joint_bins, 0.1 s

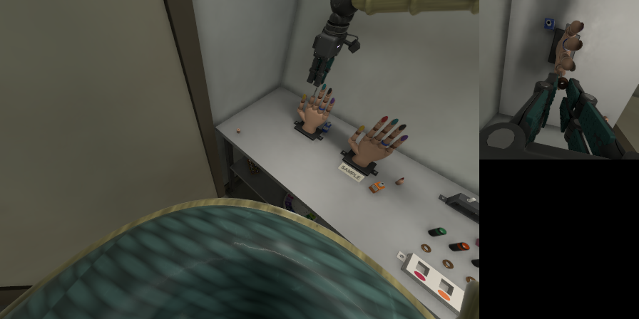R joints 123 18 59 86 -57 -75 -11, 796 17 999, 0 0 -100, -92 40 0, 15. Torso joints 530. Camera 115 29 1366, 51 23 -83, 41 -91 0

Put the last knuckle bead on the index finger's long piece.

128 128 128 128 128 129 128 1 128
